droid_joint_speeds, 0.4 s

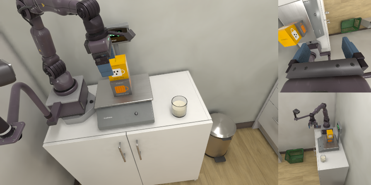R joints 40 10 2 83 1 85 -36, 307 -237 435, 5 -1 -100, -4 -100 0, 94. Camera 407 -750 758, -2 73 -68, 99 -10 -13

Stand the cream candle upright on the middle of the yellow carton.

[-0.25, 0.37, 0.09, 0.00, -0.01, -0.44, 0.41, 0.00]
